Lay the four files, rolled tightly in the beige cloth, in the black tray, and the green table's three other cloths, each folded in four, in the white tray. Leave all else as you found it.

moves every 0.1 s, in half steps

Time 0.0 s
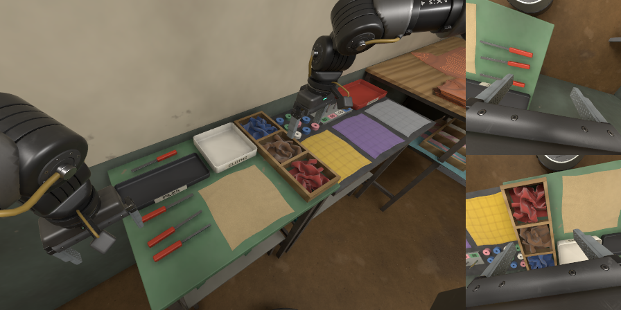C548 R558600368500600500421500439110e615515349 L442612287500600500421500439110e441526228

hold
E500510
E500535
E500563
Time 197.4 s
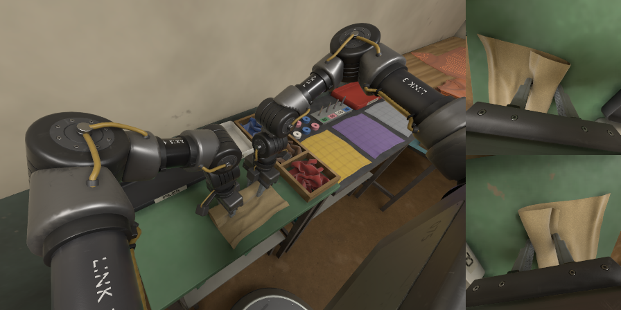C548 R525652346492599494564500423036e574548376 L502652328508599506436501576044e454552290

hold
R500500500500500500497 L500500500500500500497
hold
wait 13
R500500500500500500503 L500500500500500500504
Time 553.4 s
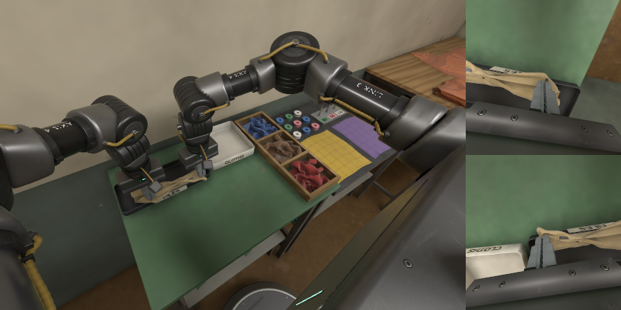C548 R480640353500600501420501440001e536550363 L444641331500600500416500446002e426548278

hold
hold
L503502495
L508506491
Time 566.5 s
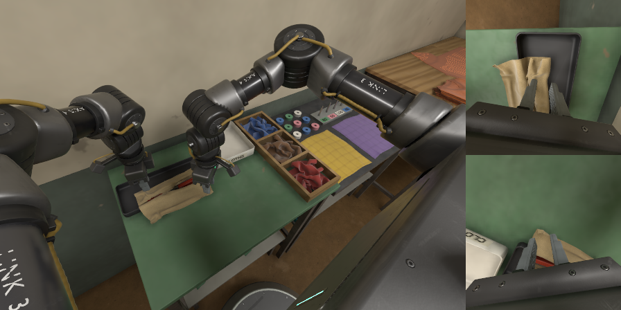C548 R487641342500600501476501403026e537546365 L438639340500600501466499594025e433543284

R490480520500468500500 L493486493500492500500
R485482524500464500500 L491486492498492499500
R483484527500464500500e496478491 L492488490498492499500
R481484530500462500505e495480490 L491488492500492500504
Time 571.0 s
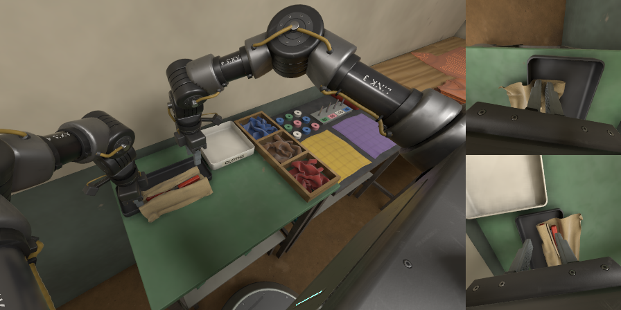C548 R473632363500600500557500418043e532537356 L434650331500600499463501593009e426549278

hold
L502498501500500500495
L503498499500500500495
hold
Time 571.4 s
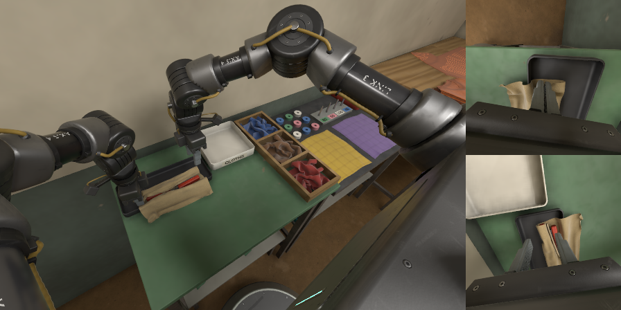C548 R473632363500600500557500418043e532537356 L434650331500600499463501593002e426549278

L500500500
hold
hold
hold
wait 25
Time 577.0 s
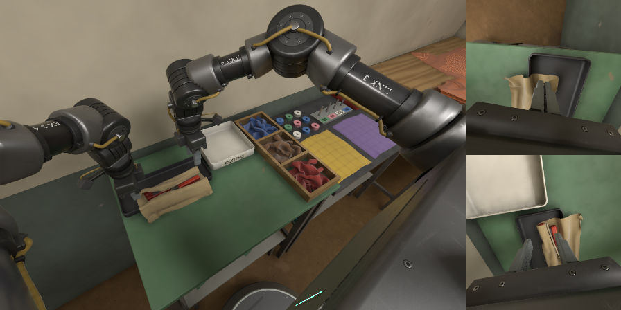C548 R473632363500600500557500418043e532537356 L433642332500600500458500591002e426544277

L492480516500492500500
L488482519500490500500
L484484521500488500500
L485488519500488500500
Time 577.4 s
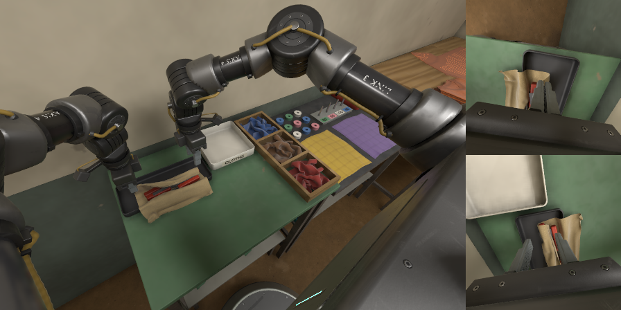C548 R473632363500600500557500418043e532537356 L430638336500600500452500587002e428543279

L488492519500492500500
L494496510500496500500
L498498503
hold
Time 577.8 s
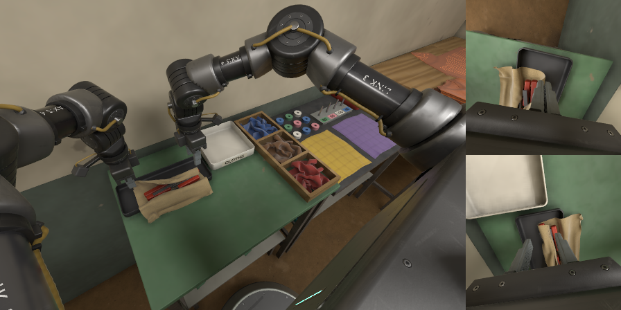C548 R473632363500600500557500418043e532537356 L429637338500600500448500586002e430543281

hold
R496504491500498500493
R493512481500496500486
R488522466500494500500
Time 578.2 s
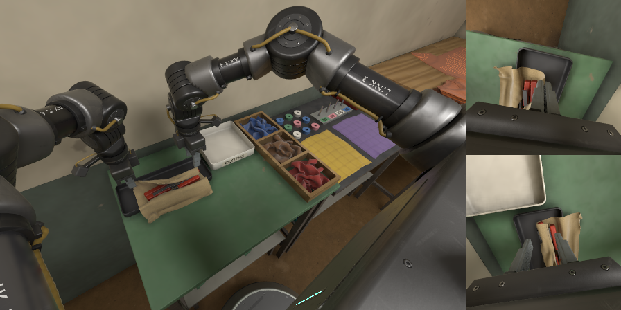C548 R473633361500600500558500418043e531538355 L429637338500600500448500586002e430543281

R484526459500492500480
R481530455500492500500
R482534458500492500496
R488534471e487536491
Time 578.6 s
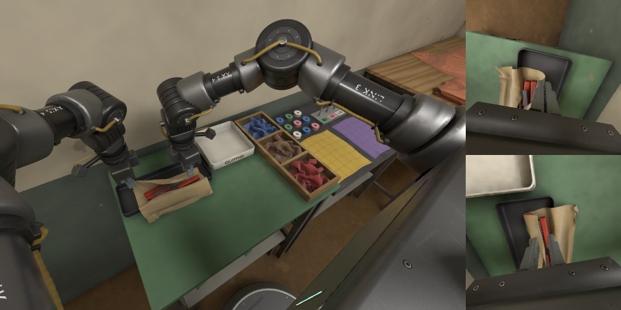C548 R469639352500600500562500422019e526542351 L429637338500600500448500586002e430543281

R494530484e490538496
R497526493e494532498
R498522496500498500500
R499512497
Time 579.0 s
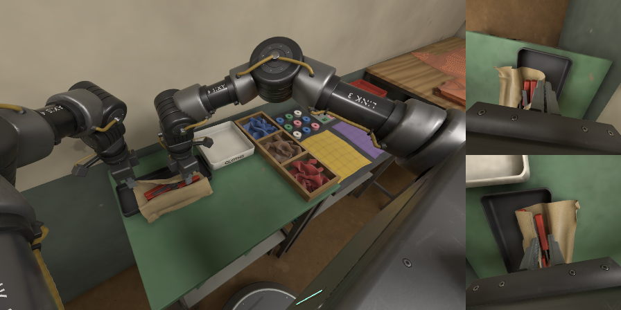C548 R468645350500600500563500422019e524549351 L429637338500600500448500586002e430543281

hold
hold
hold
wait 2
R500502500
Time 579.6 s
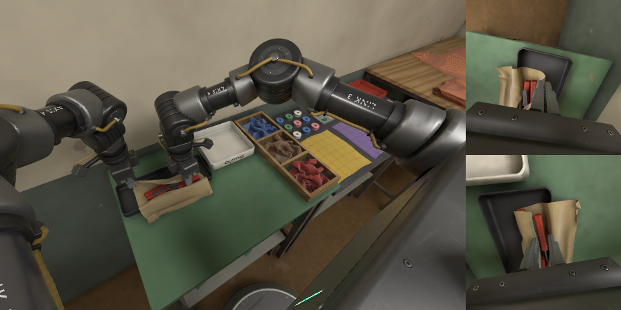C548 R468646350500600500563500423019e524549351 L429637338500600500448500586002e430543281

R500506500
R500510500500502500500
R500512500
R500500500500500500500
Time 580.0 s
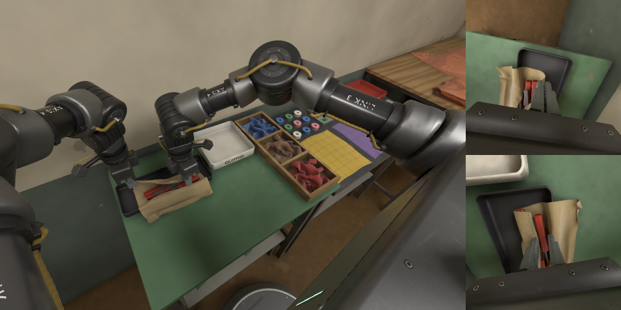C548 R467646350500600500563500422019e524550350 L429637338500600500448500586002e430543281

R500500500500500500500
hold
hold
hold
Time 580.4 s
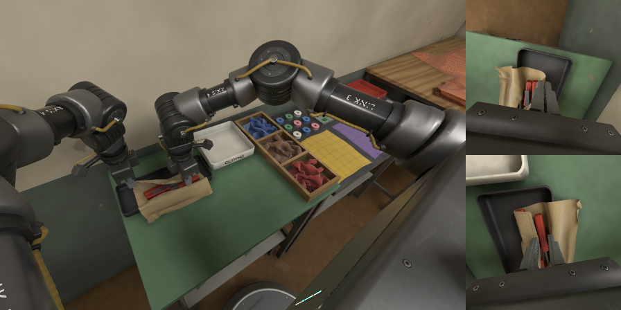C548 R467646350500600500563500422019e524550351 L429637338500600500448500586002e430543281

hold
hold
R500500500500500500491
R500500500500502500491
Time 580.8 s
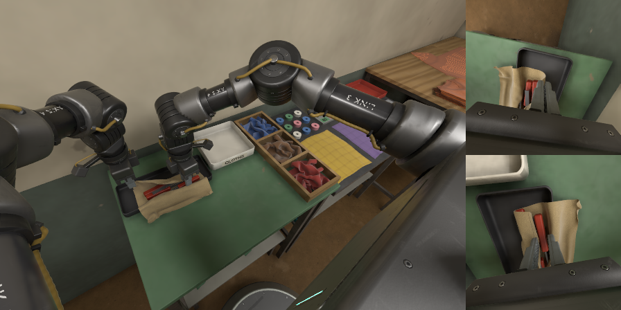C548 R467646350500600500563500422019e524550351 L429637338500600500448500586002e430543281

R500500500500502500491
R501500498500500500492
R501500498
hold
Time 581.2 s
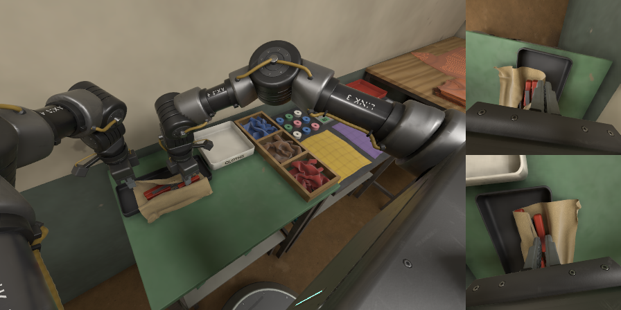C548 R468646350500600500562500422004e524550351 L429637338500600500448500586002e430543281

hold
hold
hold
hold
R503492502500500500507 L496502507500498500500
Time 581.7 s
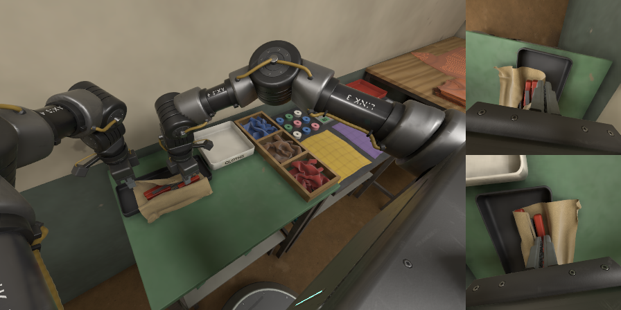C548 R468646350500600500562500422004e524550351 L429637338500600500448500585002e430543281

R504484505501500498514 L490504512500496500500
R505478510 L488506516500494500500
R507474512500502500508 L486508517500494500500
R508472517 L484512518500494500500
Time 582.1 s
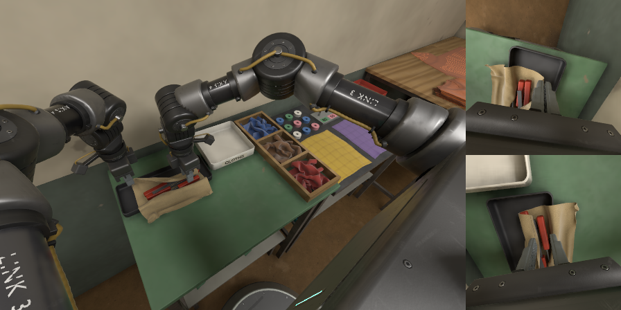C548 R469642352500600500562500421026e526547352 L426639342500600500445500583002e432545284

R509472523500502500508 L485516519500494500500
R507474523 L488516516
R505480518500502500500 L492512512500498500500
R504490509
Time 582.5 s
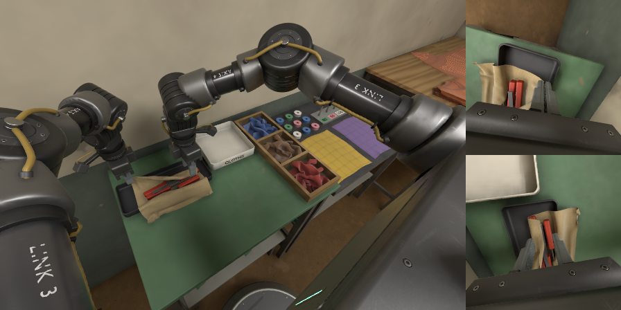C548 R470637356500600500561500421034e528544354 L424641345501600500442500582002e436549287

hold
L500500500
hold
hold
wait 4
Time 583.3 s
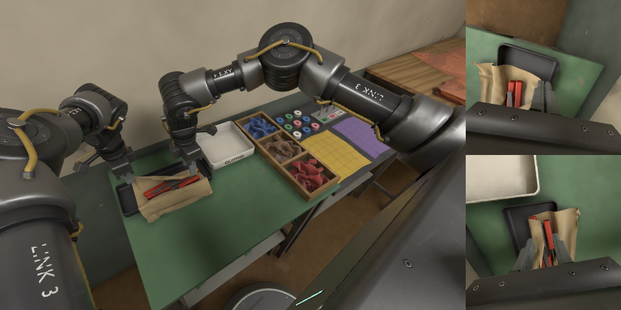C548 R470637356500600500561500421034e528543354 L423641345500600500442500582002e436550288

R500506507500502500487 L509490494
R499514513500504500478 L518480490501498503500
R499518516498506499500 L524480489
R499520516500504500485 L528488489503500502500
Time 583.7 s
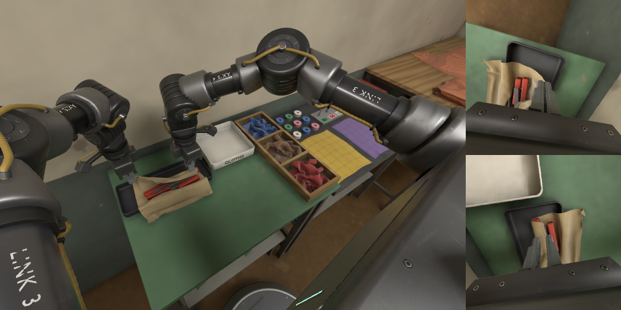C548 R470640359500600500558500419009e528546354 L427638343499600501442499581002e434547285

R499518513500502500500 L533500490507500504500
R499514509 L533508490511500509500
R500512504 L530514493512500510500
R500512504 L527516496513500509500
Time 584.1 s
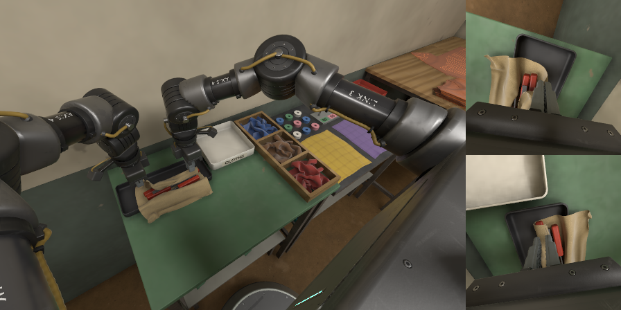C548 R470643361500600500558500419009e527549354 L434640341493599509442489581002e429546281

R501514503 L523518498510500506500
R502514501500500500503 L514522500507500504500
R502510501500500500503 L510522499505500503500
R500508500500500500503 L506518499
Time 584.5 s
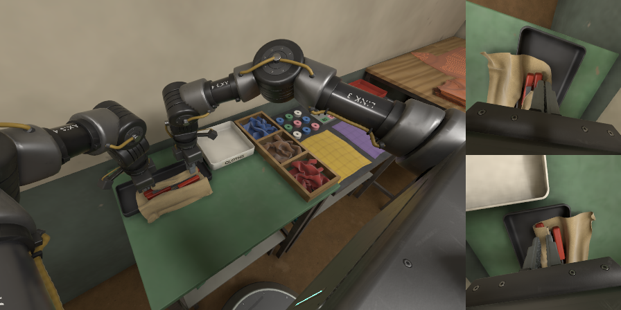C548 R470645361500600500558500419012e527551354 L436645341489598514443483580002e428548280

R500504500500500500496 L503508499
hold
hold
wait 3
R500502500
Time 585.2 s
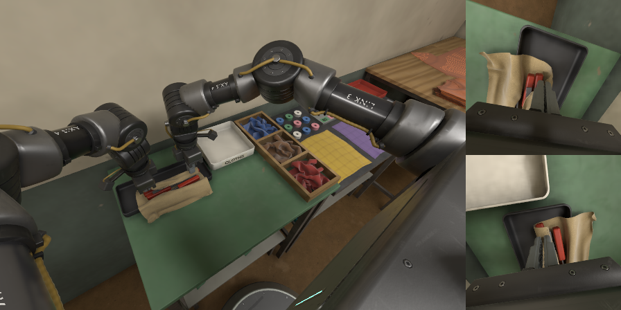C548 R470646361500600500558500419005e527551354 L437645341489598514443483580002e428549280

R500504500
R501506498
hold
R500504500
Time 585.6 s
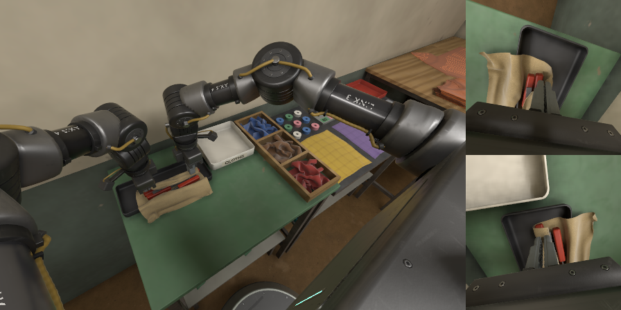C548 R470647361500600500558500419005e527552354 L437645341489598514443483580002e428549280

hold
R500504500
R500504500
hold
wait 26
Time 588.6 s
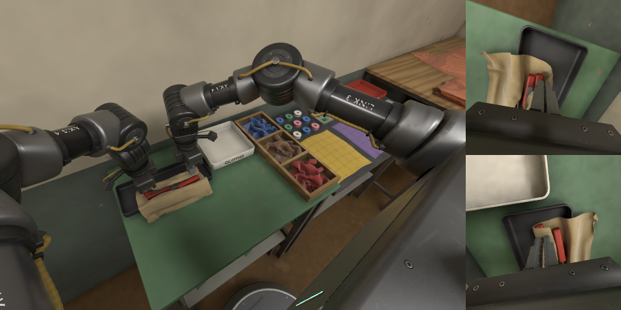C548 R470647361500600500558500419005e527552354 L437645341489598514443483580002e428549280

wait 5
L500504500
L501506498
L501508498
hold
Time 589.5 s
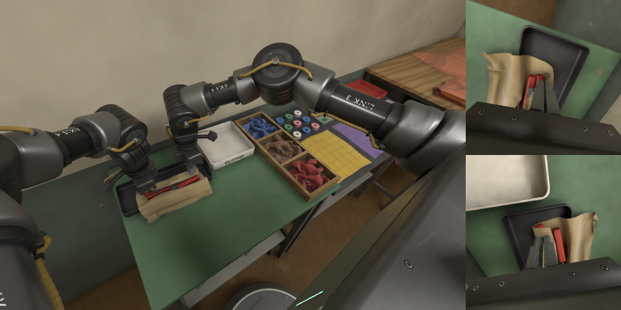C548 R470647361500600500558500419005e527552354 L437646341489598514443483580002e428550280

L500504500
hold
L500502500
L500502500
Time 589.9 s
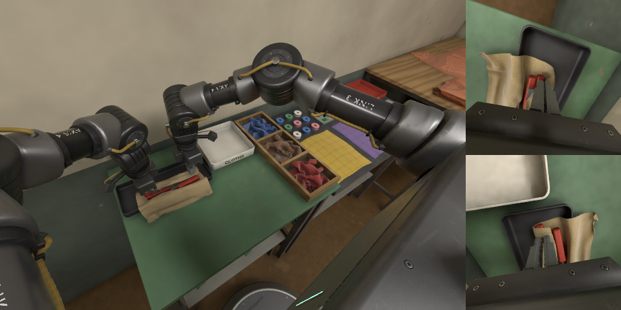C548 R470647361500600500558500419005e527552354 L437647341489598514443483580002e428550280

L500504500
hold
L497502498
L493502496
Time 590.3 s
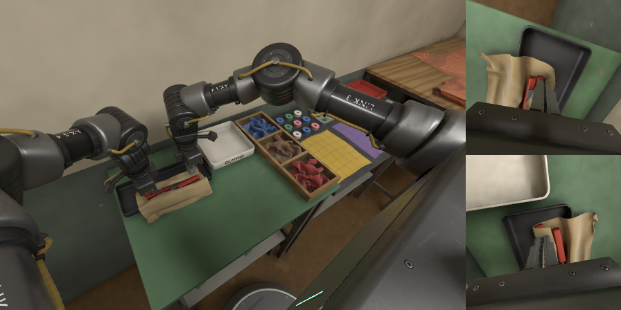C548 R470647361500600500558500419005e527552354 L437647340489598514443483580002e427550280

L490502494
L488502492
L488500492
L488502492
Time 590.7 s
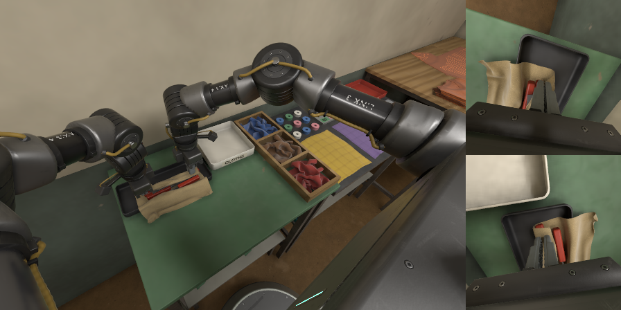C548 R470647361500600500558500419005e527552354 L434647339489598514443483580002e426551278

L490502494
L490502494
L488500492
L488502492
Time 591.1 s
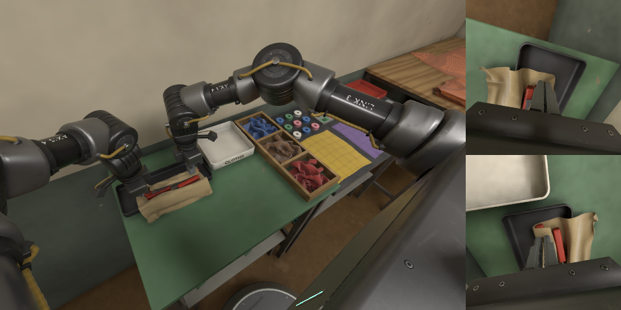C548 R470647361500600500558500419005e527552354 L432648337489598514443483580002e424551276

L488502492
L491502492
L493500496
R500504500
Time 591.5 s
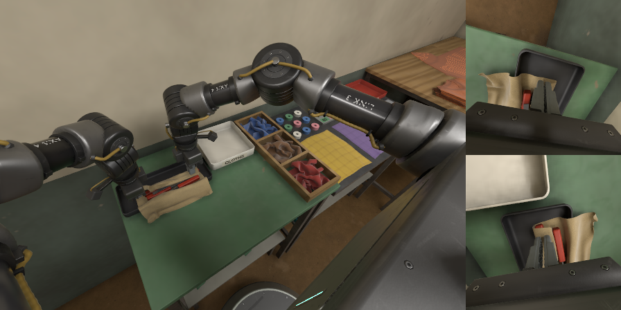C548 R470647361500600500558500419005e527552354 L430648336489598514443483580002e423551275

L500500500
hold
hold
hold
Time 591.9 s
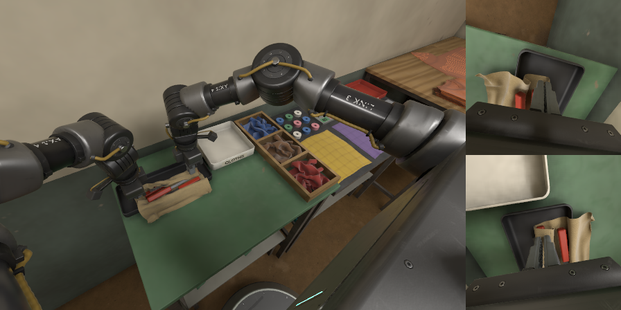C548 R470647361500600500558500419005e526552354 L430648336489598514443483580002e423551275

hold
hold
hold
hold
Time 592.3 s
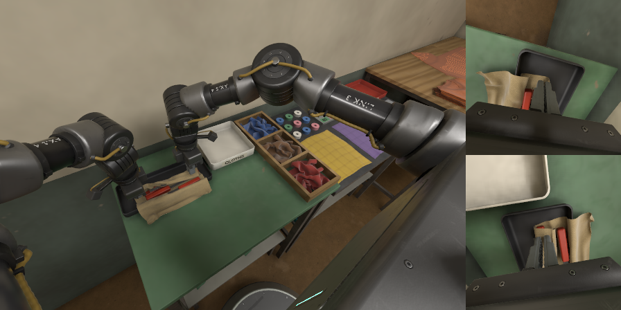C548 R470647361500600500558500419005e526552354 L430648336489598514443483580002e423551275

L499488502498500499500
L496476502495500497500
L494470506492500495500
L493470507491500492500
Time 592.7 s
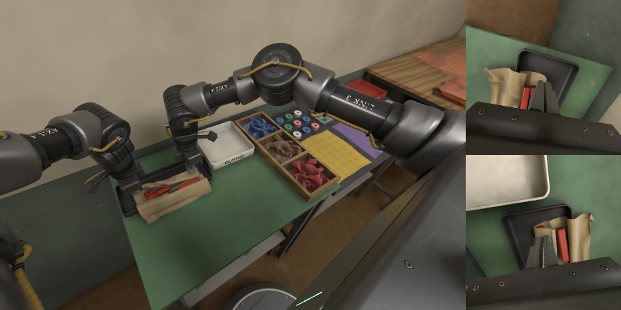C548 R470647361500600500558500419005e526552354 L430643337492599509442488581002e424548275

L490474512491500492500
R500504500 L484482518489500491500
L482490521488500492500
L482496524488500492500
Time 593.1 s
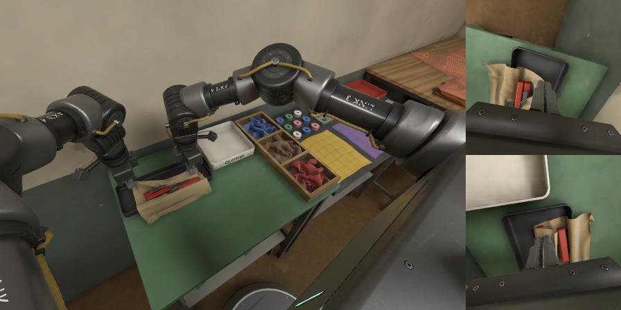C548 R470647361500600500558500419005e526552354 L426640340499600502442498581002e429547281

L486504522488500492500
L485514519487500491500
L486520515488500492500
L491520513493500493507
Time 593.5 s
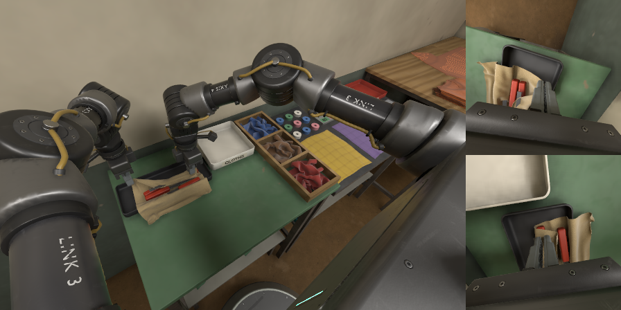C548 R470647361500600500558500419005e526552354 L424643344505600493442508581002e440553292

L496512510
R501504498 L497504505498500499508
L497502501
L500500500500500500503
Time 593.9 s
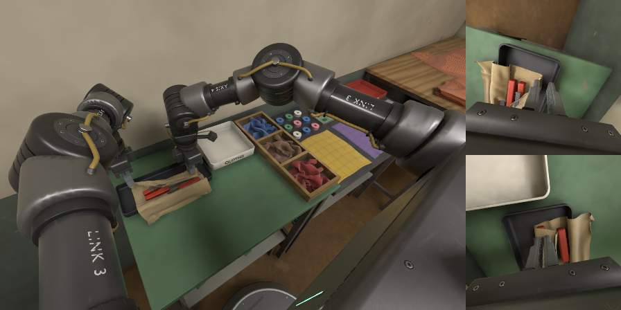C548 R470647361500600500558500419005e527552354 L423644345506599492442510581018e445557295

L498492499503500502500
L498478499506500506503
L499464497509500508500
L504458493511500509509
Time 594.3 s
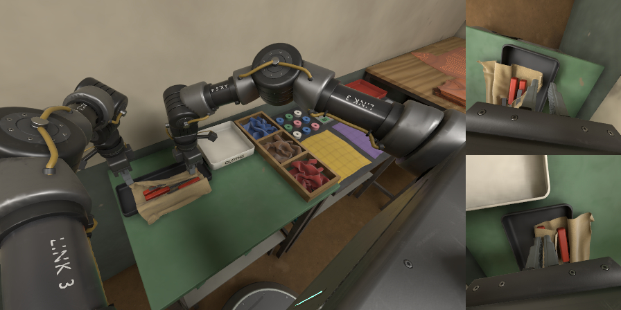C548 R470647361500600500558500419005e527552354 L423638344502600497442504581028e439551291

L519472481510500506500
L537490469505500503512
L553502458
L560506455
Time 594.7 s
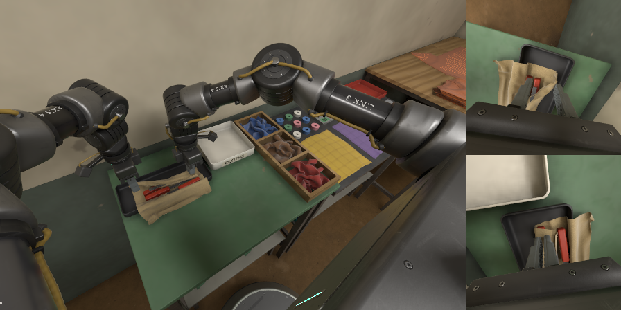C548 R470647361500600500558500419005e527552354 L430636338499600500442499581042e429546281

L539504468
L516502486
hold
hold
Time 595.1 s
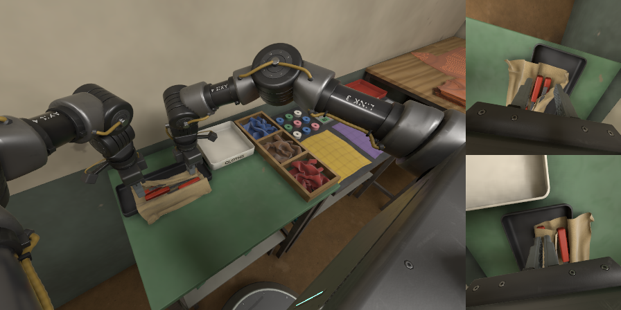C548 R470647361500600500558500419005e527552354 L435637334499600500442499581042e426546278

hold
hold
hold
hold
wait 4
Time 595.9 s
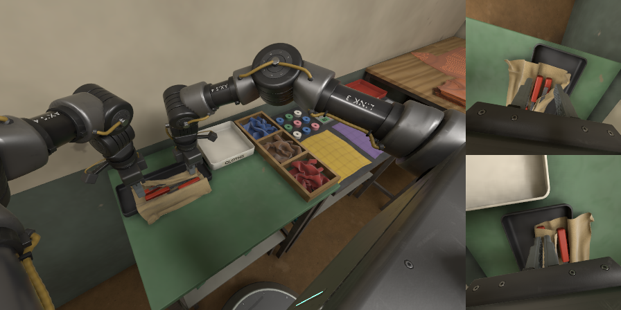C548 R470647361500600500558500419005e527552354 L435637334499600500442500581042e427546278

hold
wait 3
L502514504
L505530508501500498497
L506538509499500497500
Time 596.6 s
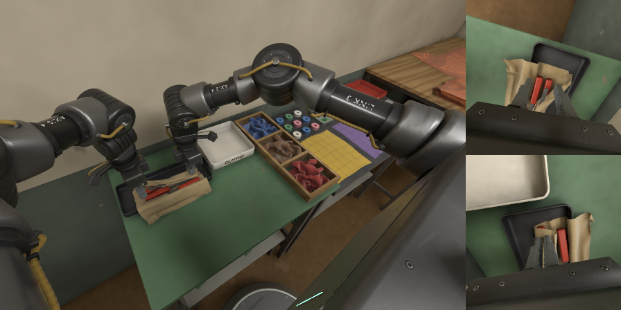C548 R470647361500600500558500419005e527552354 L436641335500600500442500581041e427548279

L505534508
L504522505
hold
L500500500
hold
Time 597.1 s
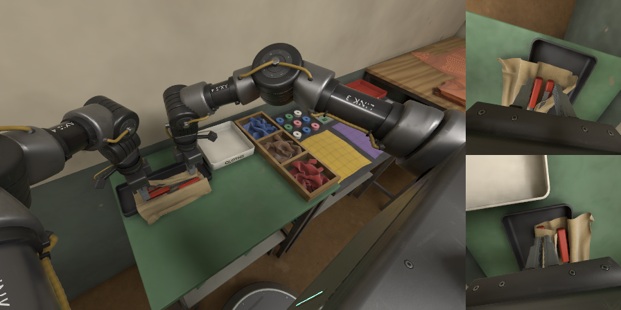C548 R470647361500600500558500419005e527552354 L437644336501600500442501581039e428552280

hold
hold
hold
L500504500
L500508500
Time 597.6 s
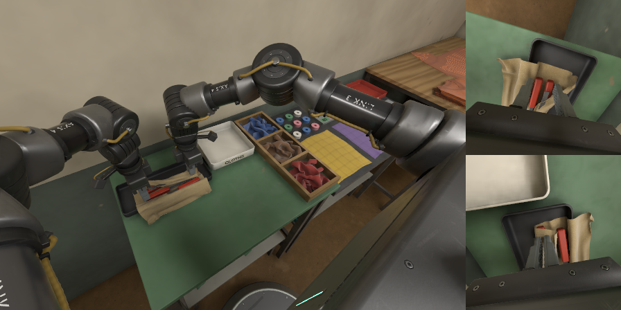C548 R470647361500600500558500419005e527552354 L437645336501600500442500581039e428552280

L500510500
L499510502
L499512502
L500512500
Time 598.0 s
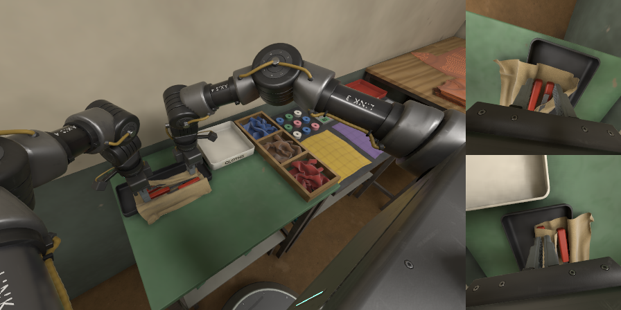C548 R470647361500600500558500419005e527552354 L436647336501600500442501581039e428553281

L500512500
L500510500502500501500
L502508501
L500500500
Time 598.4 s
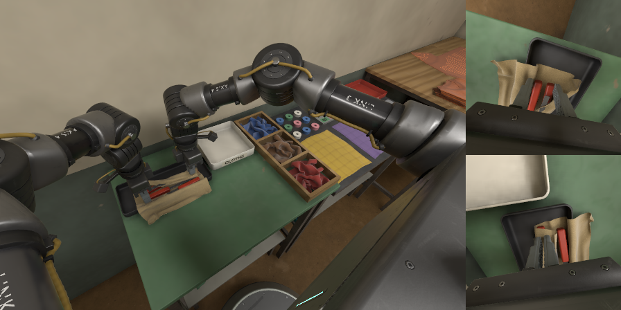C548 R470647361500600500558500419005e527552354 L436648336500600501442499581039e428554280

R500502500 L500500500498500499500
hold
hold
hold
hold
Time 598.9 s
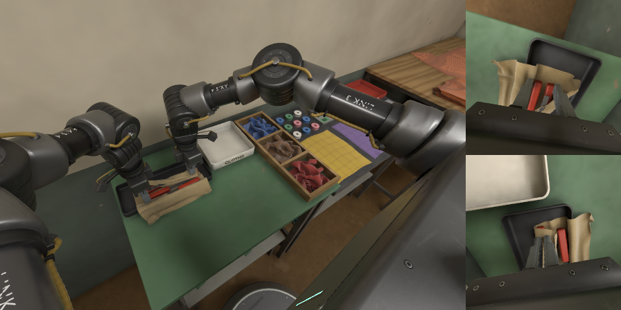C548 R470647361500600500558500419005e527552354 L436648336500600500442500581039e428554280

L502502501493500496500
R500504500 L502502501487500491500
L500506500483502489500
L501508498486502489500
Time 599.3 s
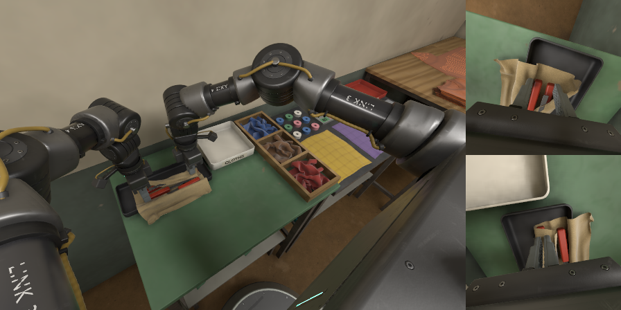C548 R470647361500600500558500419005e526552354 L436648336505600493442508581039e432555285

L501508498491500492500
hold
hold
R500504500
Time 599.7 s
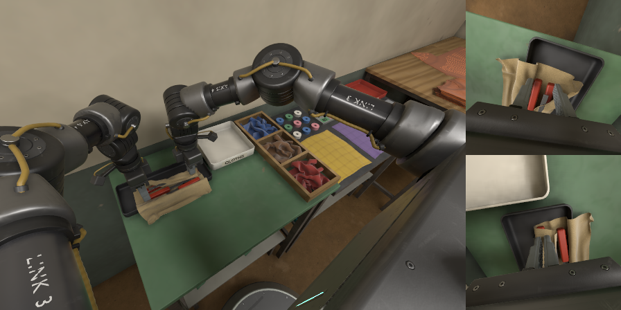C548 R470647361500600500558500419005e526552354 L436647336508599490443512581039e434555287

L500510496496500500497
hold
hold
L502510497498500499497
